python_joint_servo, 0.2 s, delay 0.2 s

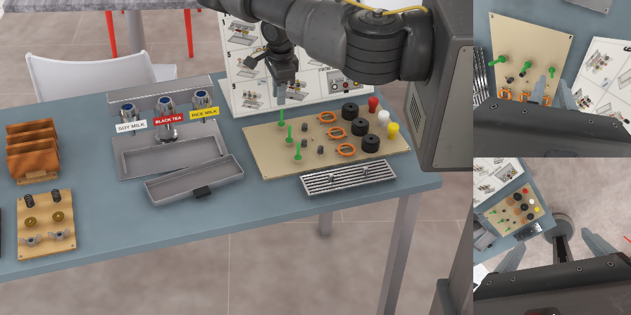R joints 145 -7 -133 103 -30 43 -158, 457 -8 448, 0 0 -100, 0 -100 0, 110. L joints 86 45 -116 89 -61 -2 59, 518 387 113, 0 0 -100, 97 26 0, 26. Torso joints 868. Base. Camera -840 465 1131, 74 2 -67, 0 -100 -3
right.servo_j([2.528, -0.114, -2.319, 1.803, -0.516, 0.754, -2.751])
right.gripper.move(0.110)
left.servo_j([1.504, 0.790, -2.031, 1.552, -1.063, -0.042, 1.024])
left.gripper.move(0.026)
torso.move(0.868)
base.move(0.000, 0.000, 0.000)

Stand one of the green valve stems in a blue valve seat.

right.servo_j([2.528, -0.112, -2.319, 1.804, -0.515, 0.754, -2.752])
left.servo_j([1.452, 0.751, -2.027, 1.500, -1.025, -0.057, 1.015])
